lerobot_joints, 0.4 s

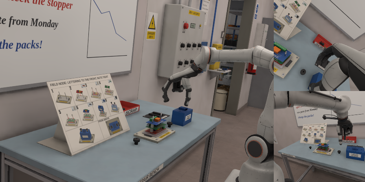R joints 25 -11 108 3 59 -49, 538 -142 144, -1 0 -100, 100 0 -1, 93, tips 21 9 177, 34 123 178, 9 124 178, -14 57 94, -31 55 84. Torso joints 358. Base. Camera -67 1358 513, 48 -85 -21, -85 -51 10
{"j1.pos": 25.2, "j2.pos": -10.9, "j3.pos": 108.5, "j4.pos": 3.3, "j5.pos": 58.9, "j6.pos": -49.0, "grip.pos": 68, "thumb_x.pos": 21.3, "thumb_y.pos": 9.5, "thumb_z.pos": 176.5, "index_x.pos": 33.6, "index_y.pos": 123.4, "index_z.pos": 177.9, "middle_x.pos": 8.8, "middle_y.pos": 123.6, "middle_z.pos": 177.6, "ring_x.pos": -14.2, "ring_y.pos": 57.3, "ring_z.pos": 93.7, "little_x.pos": -30.7, "little_y.pos": 55.2, "little_z.pos": 84.5, "t1.pos": 357.9, "forward.pos": 0.0, "left.pos": 0.0, "turn_left.pos": 0.0}

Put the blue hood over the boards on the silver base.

{"j1.pos": 36.1, "j2.pos": -5.0, "j3.pos": 103.6, "j4.pos": 9.0, "j5.pos": 61.9, "j6.pos": -63.4, "grip.pos": 68, "thumb_x.pos": 20.8, "thumb_y.pos": 9.3, "thumb_z.pos": 176.8, "index_x.pos": 33.6, "index_y.pos": 123.2, "index_z.pos": 177.9, "middle_x.pos": 8.4, "middle_y.pos": 123.3, "middle_z.pos": 177.5, "ring_x.pos": -14.3, "ring_y.pos": 57.5, "ring_z.pos": 93.5, "little_x.pos": -30.1, "little_y.pos": 55.2, "little_z.pos": 84.4, "t1.pos": 357.9, "forward.pos": 0.0, "left.pos": 0.0, "turn_left.pos": 0.0}
